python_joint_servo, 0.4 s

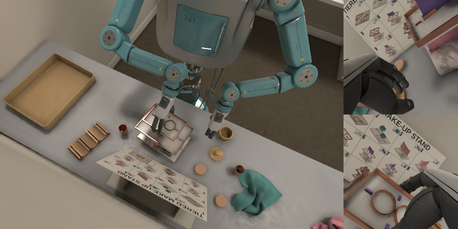R joints 54 15 -80 101 16 -95 96, 448 -23 207, 3 7 -100, 96 -29 1, 96, tips 14 -9 124, 24 104 125, 6 102 125. L joints 28 45 -72 112 2 -67 77, 372 180 95, 0 0 -100, -100 0 0, 21, tips 15 -29 125, 24 -65 125, 7 -64 125. Torso joints 471. Base. Camera 798 73 1009, -43 -9 -90, -31 95 6
right.servo_j([0.944, 0.268, -1.404, 1.762, 0.278, -1.656, 1.671])
right.gripper.move(0.096)
right.move_thumb(0.014, -0.009, 0.124)
right.move_index(0.024, 0.104, 0.125)
right.move_middle(0.006, 0.102, 0.125)
left.servo_j([0.484, 0.780, -1.263, 1.963, 0.028, -1.164, 1.343])
left.gripper.move(0.021)
left.move_thumb(0.015, -0.029, 0.125)
left.move_index(0.024, -0.065, 0.125)
left.move_middle(0.007, -0.064, 0.125)
torso.move(0.471)
base.move(0.000, 0.000, 0.000)

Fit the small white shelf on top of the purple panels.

right.servo_j([0.942, 0.271, -1.403, 1.770, 0.276, -1.660, 1.672])
right.move_thumb(0.014, -0.011, 0.124)
right.move_index(0.024, 0.105, 0.125)
right.move_middle(0.006, 0.103, 0.126)
left.servo_j([0.484, 0.780, -1.263, 1.964, 0.028, -1.164, 1.343])
left.move_thumb(0.015, -0.029, 0.124)
left.move_middle(0.006, -0.065, 0.125)
